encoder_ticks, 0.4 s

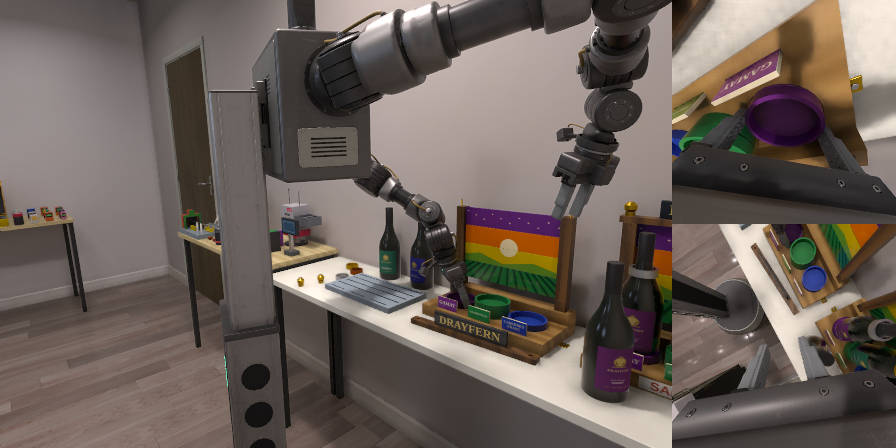R joints 111 48 -125 105 -53 22 -127, 505 -293 391, -3 34 -94, 99 10 0, 40. L joints 51 18 -91 68 -38 -35 102, 553 121 52, 33 -11 -94, 32 95 0, 97. Torso joints 912. Base. Camera -182 -925 542, 29 94 -19, 95 -31 -4
3315,2594,628,3244,1450,2294,601,40,2625,2255,1009,2826,1613,1648,3212,97,912,0,0,2048

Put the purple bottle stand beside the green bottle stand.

3315,2594,628,3243,1450,2295,600,40,2625,2250,1008,2819,1609,1647,3212,110,911,0,0,2048
